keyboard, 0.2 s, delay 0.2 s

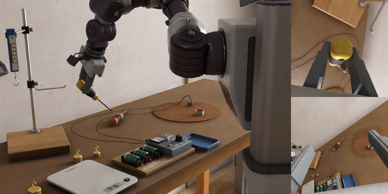R 366 117 1471, -69 34 64, 73 35 59, 104. L -216 363 1362, -34 89 30, -43 -43 79, 32. Camera 573, -1 28 96, 100 2 0

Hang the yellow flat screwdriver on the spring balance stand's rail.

L> a8 r2 w10 x32
